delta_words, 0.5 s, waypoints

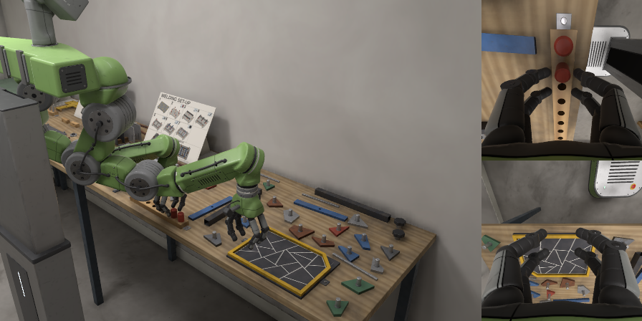R 19 717 1038, 0 100 0, -76 0 65, 44, tips 18 -30 146, 18 30 147, -18 30 147, -18 -30 147. L -261 824 1385, 0 100 0, -67 0 -74, 34, tips 19 25 147, 18 -25 147, -18 -25 147, -18 25 147. Base. Camera 873, 0 41 91, 100 0 0

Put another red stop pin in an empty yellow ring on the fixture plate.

R right 0 tipaway 0 open 1t500501500i500500500m500500500r500500500 L left 1 down 1 away 1 close 14t500492500i500507500m500507500r500493500 B500500500
